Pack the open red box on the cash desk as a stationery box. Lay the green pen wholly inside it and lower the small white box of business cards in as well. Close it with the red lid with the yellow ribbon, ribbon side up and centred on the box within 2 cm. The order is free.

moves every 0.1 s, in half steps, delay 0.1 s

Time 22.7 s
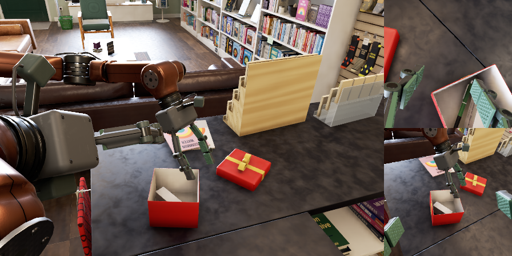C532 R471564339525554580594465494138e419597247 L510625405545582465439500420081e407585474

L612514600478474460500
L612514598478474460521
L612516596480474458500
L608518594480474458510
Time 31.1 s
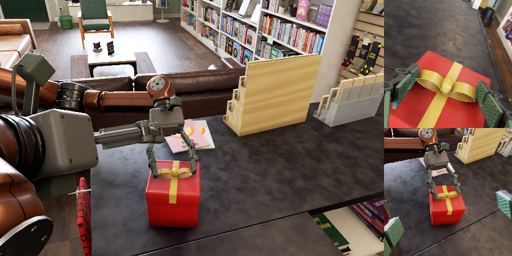C532 R471564339525554580594465494138e419597247 L491622395521545413403497475091e395611474

L500518498498500496500
L500520496
L500498500500500500500
L500494498
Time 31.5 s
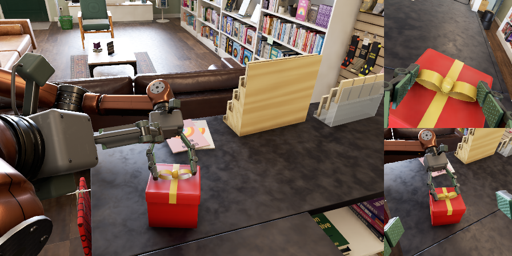C532 R471564339525554580594465494138e419597247 L491624396522543412403498475091e394613473

hold
hold
hold
hold
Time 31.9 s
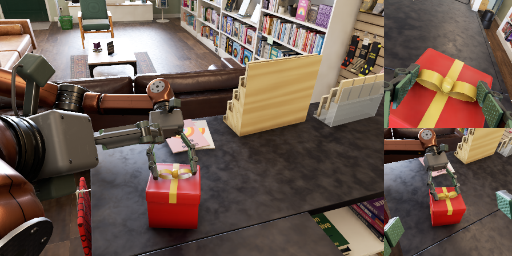C532 R471564339525554580594465494138e419597247 L491623395521544413403498475091e394613473

L498500498500500498500
L498496498500498498500
L498492496
L498490496502498500500
L498492494504498500500
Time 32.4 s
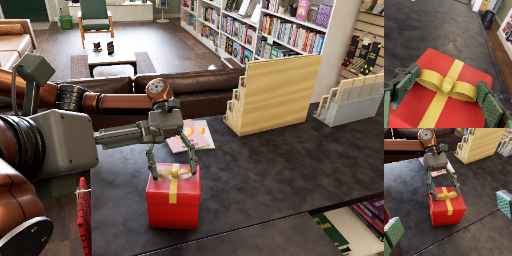C532 R471564339525554580594465494138e419597247 L491622395522543413403498474091e394613474

L500494492506498500500
L500498492508500500500
L500500492508500498500
L500502494510500500500
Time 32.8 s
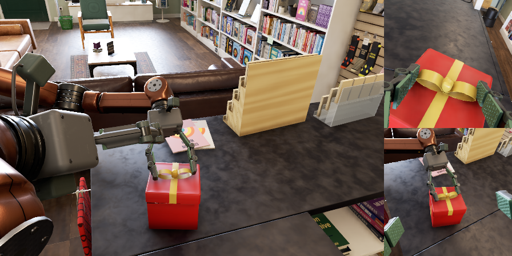C532 R471564339525554580594465494138e419597247 L490621394523546414404499473091e394612474

L500506494510500500500
L498506494510500500500
L498510496508500500500
L498514498508500498500
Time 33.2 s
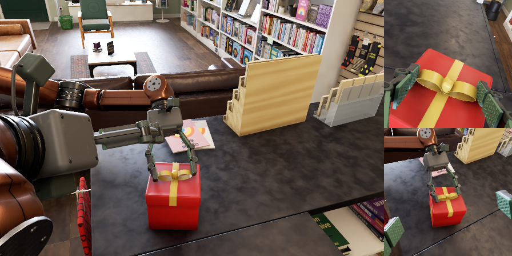C532 R471564339525554580594465494138e419597247 L491622393523550417404500474091e395610475

L500518498
L500518500
L500498500500500500500
L500494498
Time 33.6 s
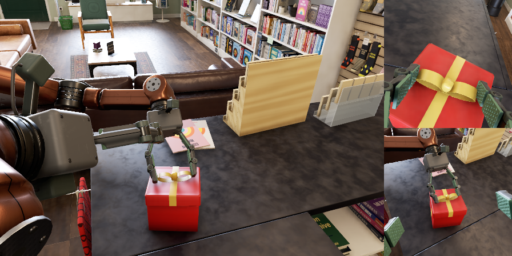C532 R471564339525554580594465494138e419597247 L490623393523553418403501474091e396609475

hold
hold
hold
hold
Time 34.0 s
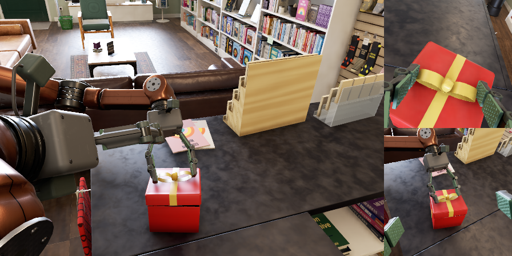C532 R471564339525554580594465494138e419597247 L490623392523552418403501474091e396609475

L500500500502500500523
hold
hold
hold
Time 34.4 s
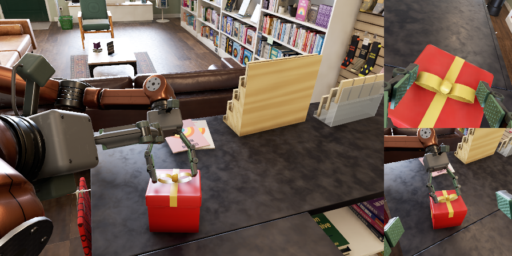C532 R471564339525554580594465494138e419597247 L491623392523553418404501474101e396609475

hold
hold
L498490500500498500500
L500470500500494500500
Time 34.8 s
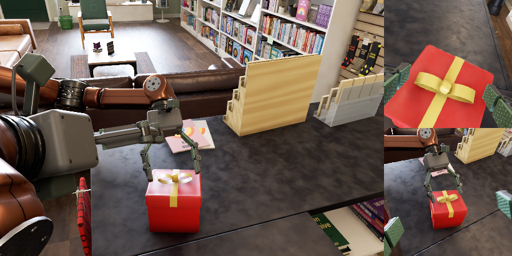C532 R471564339525554580594465494138e419597247 L491623392523553418403501474114e396609475

L500450500500486502496
L500440500500474502500
L498446502502464504491
L496462502500458506500
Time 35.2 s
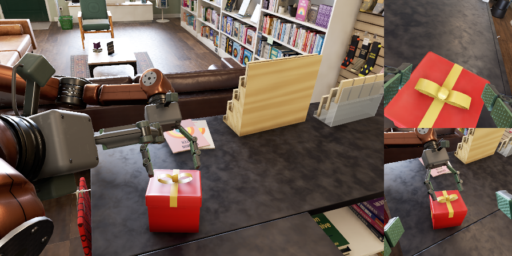C532 R471564339525554580594465494138e419597247 L491617392528553420405501468110e396607477

L496476502500454508491
L494486500498452508500
L496490500498452506491
L494494500498452506500
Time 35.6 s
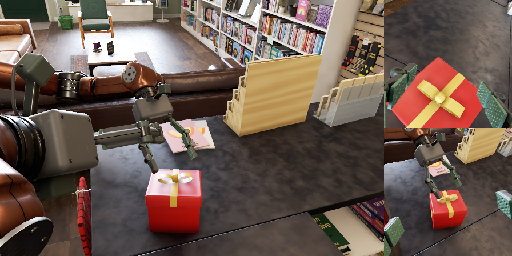C532 R471564339525554580594465494138e419597247 L490612392545555429416498445098e392604484

L496496502498452506492
L494496502496452506500e498492508
L496498502496452506491
L496498502496452506500
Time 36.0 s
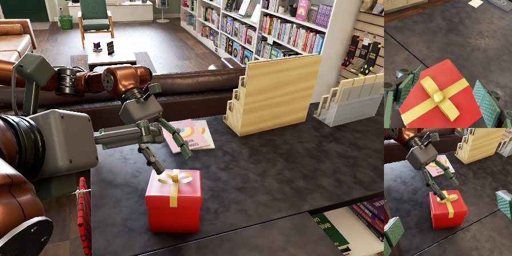C532 R471564339525554580594465494138e419597247 L490611392560556443434495425086e391602488

L496498502496452506490
L496498502496452506500
L496500502494450506490
L496500502494450506500
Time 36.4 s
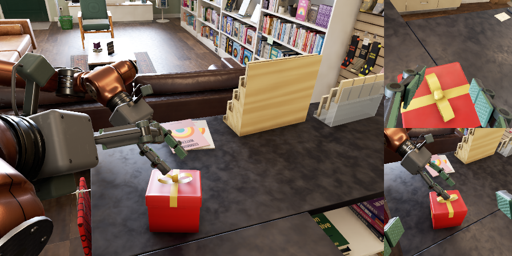C532 R471564339525554580594465494138e419597247 L489611393571557459456491411073e392602486

L496502502494450504490
L498502502494450504500
L498504502494452504490
L498504502494454504500e532500448
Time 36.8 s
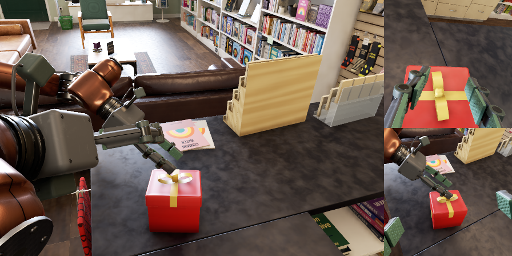C532 R471564339525554580594465494138e419597247 L488612393579558478483487402059e396604479

L498504502496458502494e532486458
L498504502498466502500e530476470
L498502502498476502500
hold
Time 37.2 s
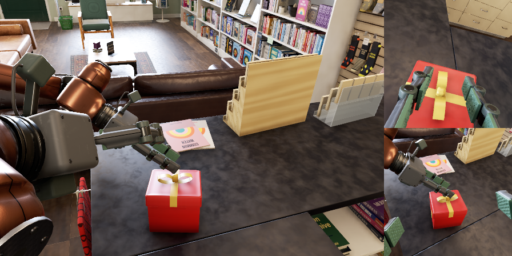C532 R471564339525554580594465494138e419597247 L488612393581559495506483402050e401603472

hold
L500500500500498500500
hold
hold
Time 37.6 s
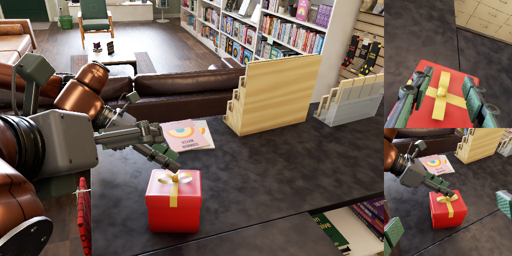C532 R471564339525554580594465494138e419597247 L488612394581559500512483402050e402602470

L498514498498500498496e500486510
L498528498498500498491e500482518
L498540496496500498500e496490516
L498546496496500498493
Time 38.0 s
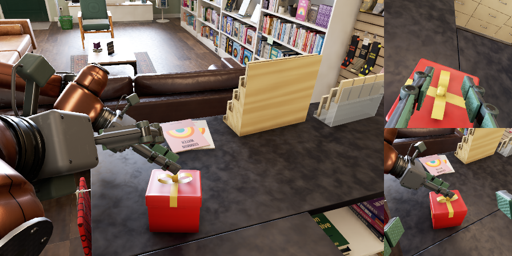C532 R471564339525554580594465494138e419597247 L488614393581559500512482402044e403600471

L498544494
L498540494498500498500
L498526496
hold
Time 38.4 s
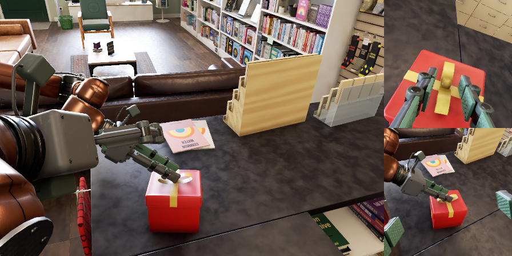C532 R471564339525554580594465494138e419597247 L488621392582558499512481403037e401603472

hold
L498500500498500500476
hold
hold
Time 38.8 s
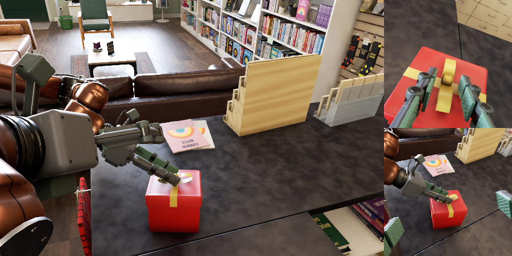C532 R471564339525554580594465494138e419597247 L488623392582557499512480403035e400604472

hold
hold
hold
hold
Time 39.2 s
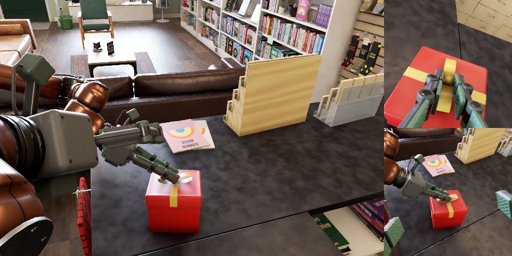C532 R471564339525554580594465494138e419597247 L488623392582557498512479403017e400604472

L500500502500500500495
hold
hold
hold
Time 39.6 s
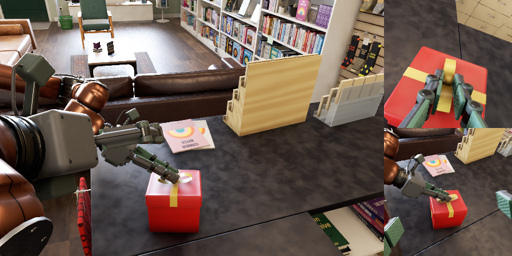C532 R471564339525554580594465494138e419597247 L488623392582557498512480403017e400604472

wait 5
L500494498504500502500e510484498
L500486498508500502500e520466496
L500478496512500502500e528450494
L500474496514500502500e530444492
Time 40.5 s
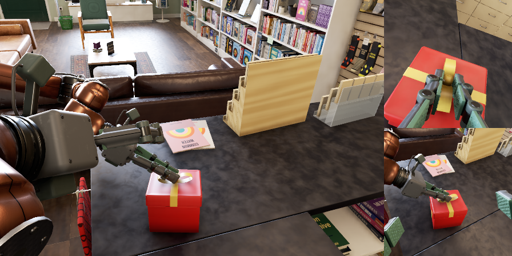C532 R471564339525554580594465494138e419597247 L488622392581558500512482402017e403600472

L500472496512500500500e528444492
L500472496512500502500e526444492
L508472498510500508500e528434490
L514476500510500516500e528436484
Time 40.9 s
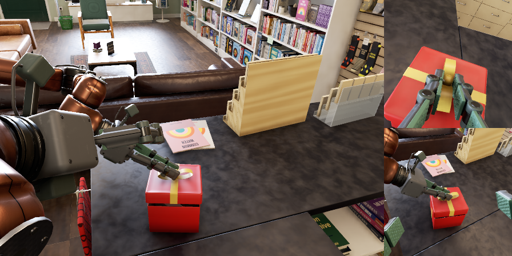C532 R471564339525554580594465494138e419597247 L488618391581558503513488401017e406593471

L512482500
L506490500
hold
hold
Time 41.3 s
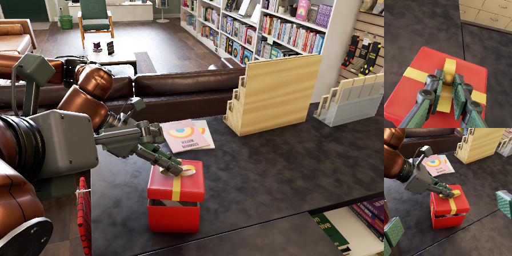C532 R471564339525554580594465494138e419597247 L490615391577564506513494401017e410585469

hold
hold
L500502500500502502500
L500506500
L500510500
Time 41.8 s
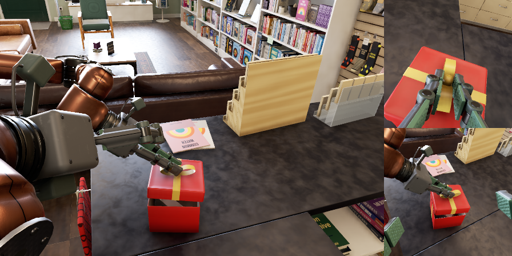C532 R471564339525554580594465494138e419597247 L490615391577564506513494401017e410585469

L500512498500502500500
L498512498
L496510496
L492508494
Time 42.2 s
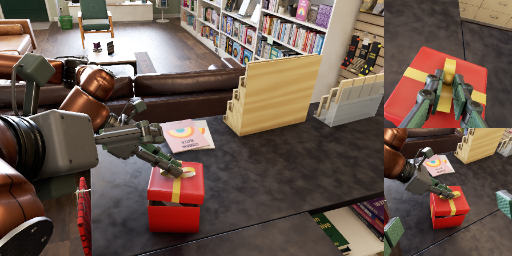C532 R471564339525554580594465494138e419597247 L490617391576564505512494401017e409586469

L490504492
L490504492502500498500
L492506492504500496500
L494510494506500494500
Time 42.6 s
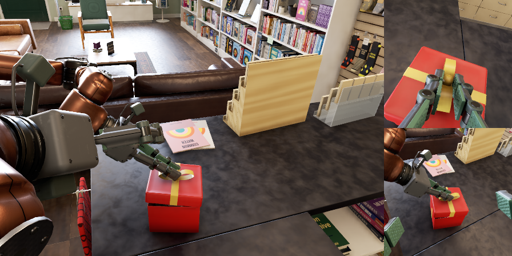C532 R471564339525554580594465494138e419597247 L489618390577564505512494401017e409587468

L494512494508500492500e504496494
L494512496508500492500e506486494
L494512496508500492500e508478494
L496512498506500494500e508476496
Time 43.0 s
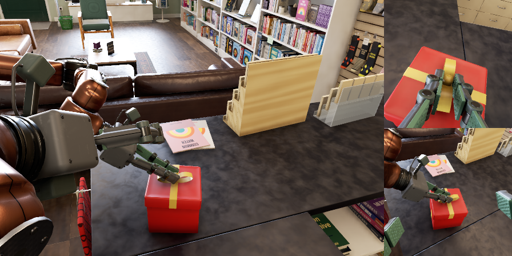C532 R471564339525554580594465494138e419597247 L488620389579560508512498401017e410586467

L498514500e506478500
L500514502502500498500e506480498
L500516502502500500500e506480498
L500516502e504484500
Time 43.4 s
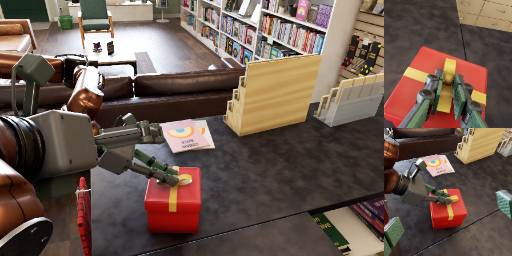C532 R471564339525554580594465494138e419597247 L488622388581558509512500401017e411583467

L500516502e504488498
L500514502
L500512502
hold
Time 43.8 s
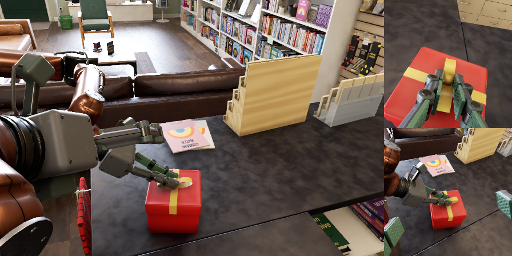C532 R471564339525554580594465494138e420597247 L488625389581558510512501401017e412581467

hold
L498502500500500500523
hold
hold
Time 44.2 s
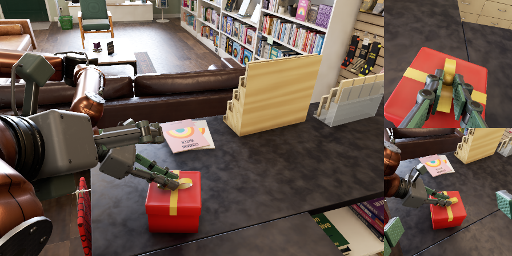C532 R471564339525554580594465494138e420597247 L488626389581558510512501401017e412581467

hold
hold
hold
hold
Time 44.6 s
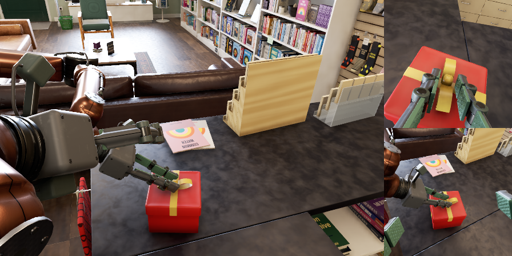C532 R471564339525554580594465494138e420597247 L488626389581558510512501401031e412581467

hold
L500498502500500500505
L496484500
L488464500500500500516
L470434496
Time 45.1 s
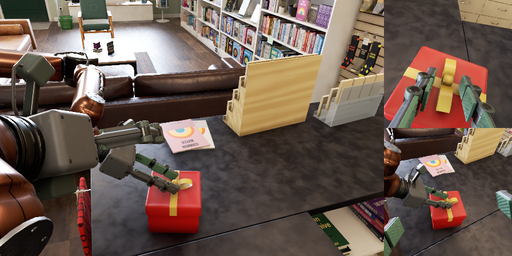C532 R471564339525554580594465494138e420597247 L488626389581558510512501401040e412581467

L448410494500500500526
L432398490e506440508
L422400490500500500530e508416504
L428416494e508404500
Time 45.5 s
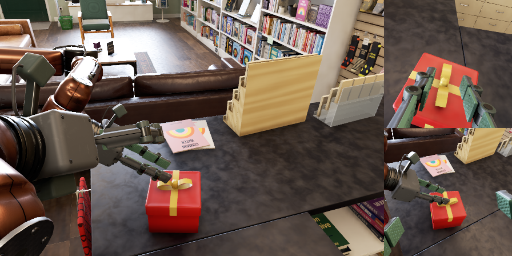C532 R471564339525554581594465494138e419597247 L480611388581558509511500401049e413571468

L442436494500498500500e508404494
L464460498e504428494
Le502458494
L494492500
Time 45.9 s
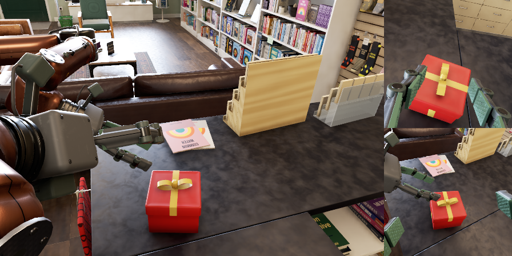C532 R471564339525554580594465494138e420597247 L471602387581557510511500401070e413560468

L496498500
hold
hold
hold
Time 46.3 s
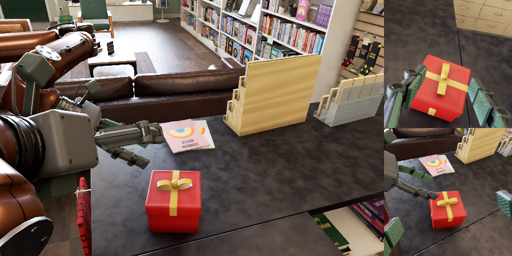C532 R471564339525554580594465494138e420597247 L471601387581558510512500401070e413558467

hold
hold
hold
hold
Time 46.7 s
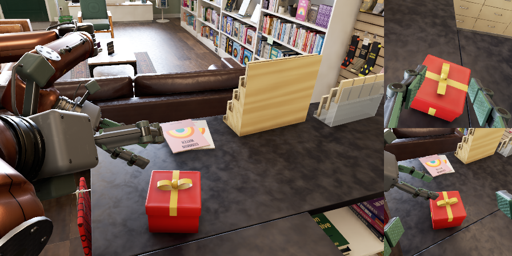C532 R471564339525554580594465494138e420597247 L470601387581558510512500401070e413558467

hold
hold
hold
hold
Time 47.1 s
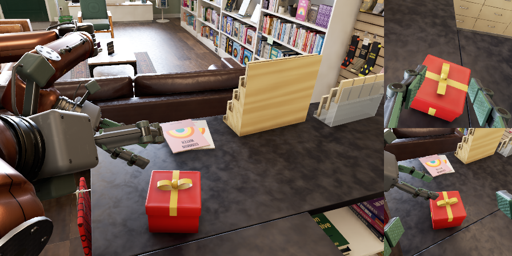C532 R471564339525554580594465494138e420597247 L471601387581558510512500401070e413558467

done
